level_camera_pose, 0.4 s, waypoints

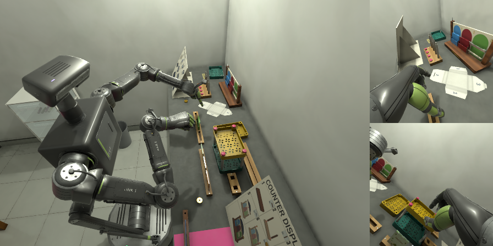R -24 638 639, 51 84 18, 79 -54 29, 13, tips 15 27 125, 15 67 126, 7 43 74, -10 40 66, -21 39 59. L 45 779 1028, 38 92 0, 9 -3 -100, 65, tips 15 8 124, 15 -101 125, 6 -44 74, -10 -40 66, -21 -39 59. Base. Camera 925, -6 69 72, 100 8 0
R494660410551584518579446529013t500500500i500500500m500500500r500500500l500500500 L511695507538592500509497400065t500500500i500500500m500500500r500500500l500500500 B500500500

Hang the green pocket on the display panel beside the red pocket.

R494660410551584518579446529012m500499499l500500498 L511695507538592500509496400064t500499500 B454470500
